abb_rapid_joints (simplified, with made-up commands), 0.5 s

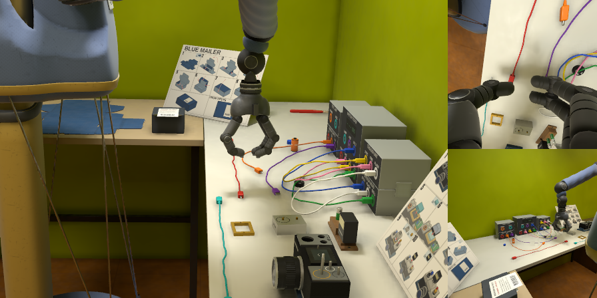R joints 102 55 -124 132 -73 -12 160, 517 -341 106, -1 -10 -99, 100 8 -2, 26, tips 0 -25 158, 15 23 160, -15 23 160. Torso joints 794. Base. Camera 90 -1874 640, 21 93 -31, 98 -22 3
MoveAbsJ [102.2,55.2,-124.1,132.4,-73.4,-12.0,159.7], v10, fine, tool0;
g_MoveTo 25.7;
Set_thumb [0.0,-25.0,158.5];
Set_index [15.2,23.1,160.1];
Set_middle [-15.2,23.3,160.2];
Set_torso [794.1];
Set_base [0.0,0.0,0.0];

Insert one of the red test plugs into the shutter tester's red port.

MoveAbsJ [98.8,60.5,-124.0,133.4,-73.8,-16.4,167.4], v150, fine, tool0;
g_MoveTo 26.1;
Set_thumb [0.0,-24.4,158.0];
Set_index [15.2,22.8,159.9];
Set_middle [-15.2,23.1,160.3];
Set_torso [795.8];
